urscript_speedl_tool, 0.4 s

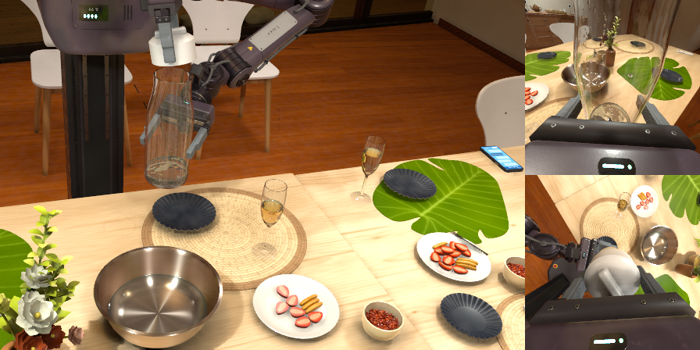R -116 419 1063, 21 97 -12, 0 -12 -99, 84. L -114 621 1051, -30 34 -89, -95 -1 32, 94. Camera 813, 7 54 84, 99 -13 0

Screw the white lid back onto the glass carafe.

speedl(in_tool([-0.002, 0.001, 0.001, 0.00, 0.00, 0.00]), a=5) # right
rq_move(93) # right
speedl(in_tool([-0.001, -0.009, -0.005, 0.01, 0.01, 0.02]), a=5) # left
rq_move(70) # left
